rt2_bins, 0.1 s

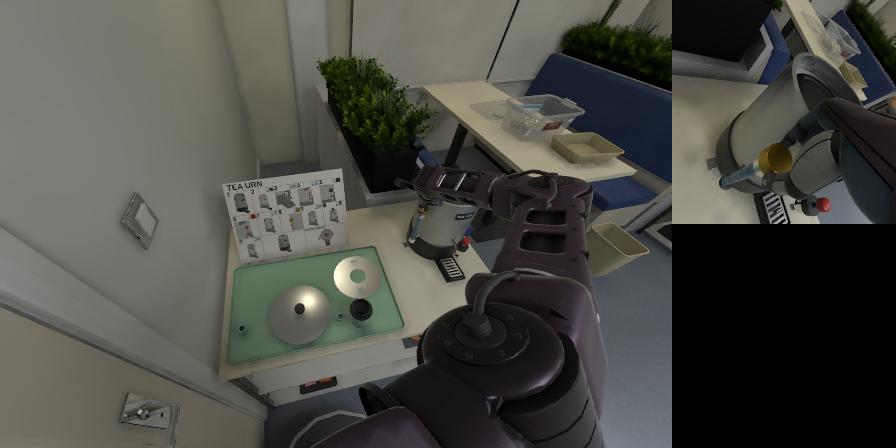R 401 -615 252, 0 0 -100, 26 -96 0, 15, tips 12 19 105, 12 57 105, 5 37 52, -9 36 47, -18 35 43. Base. Head -37 48. Camera 113 -52 810, 54 -41 -74, -60 -80 0

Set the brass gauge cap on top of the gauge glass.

0 128 128 128 128 128 116 255 128 128 128 128 128 128 128 128 128 128 128 128 128 128 128 128 128 128 128 128
